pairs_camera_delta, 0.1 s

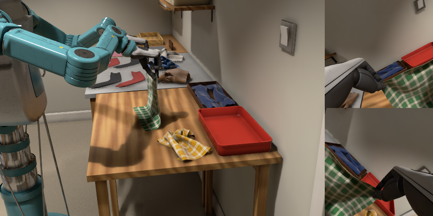R -24 -122 1369, 31 86 40, 93 -36 7, 0, tips 13 39 125, 17 50 125, 6 45 63. L -72 -204 1586, 36 92 16, -91 38 -13, 0, tips 16 -40 125, 17 -51 126, 6 -45 63. Base. Camera 603, -3 -93 -37

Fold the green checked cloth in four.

R: position x=+12 y=+8 z=+6 rotation rx=-0.1 ry=-0.2 rz=+0.5 grip=+1 thumb thumb_x=+3 thumb_y=+15 thumb_z=-5 index index_x=+2 index_y=-11 index_z=-4 middle middle_x=+0 middle_y=+0 middle_z=+0 | L: position x=+12 y=+8 z=+6 rotation rx=-0.6 ry=+0.1 rz=+0.7 thumb thumb_x=+0 thumb_y=-14 thumb_z=-5 index index_x=+2 index_y=+13 index_z=-5 middle middle_x=+0 middle_y=+0 middle_z=+0 | base forward=+0 left=+0 turn_left=+0.0
